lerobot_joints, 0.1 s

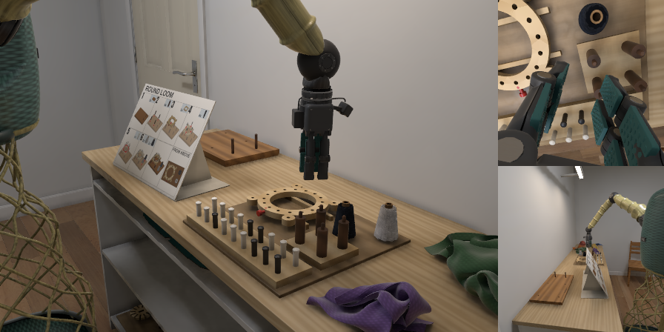R joints 146 49 -22 93 -36 -39 11, 580 -746 181, 0 1 -100, -51 -86 -1, 38. Torso joints 766. Base. Camera -97 -1460 521, 55 77 -33, 81 -58 -1
{"j1.pos": 146.1, "j2.pos": 49.1, "j3.pos": -21.9, "j4.pos": 93.3, "j5.pos": -36.0, "j6.pos": -39.0, "j7.pos": 11.3, "grip.pos": 34, "t1.pos": 766.1, "forward.pos": 0.0, "left.pos": 0.0, "turn_left.pos": 0.0}

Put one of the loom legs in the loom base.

{"j1.pos": 142.2, "j2.pos": 51.2, "j3.pos": -20.4, "j4.pos": 89.9, "j5.pos": -35.8, "j6.pos": -38.2, "j7.pos": 10.3, "grip.pos": 34, "t1.pos": 766.3, "forward.pos": 0.0, "left.pos": 0.0, "turn_left.pos": 0.0}
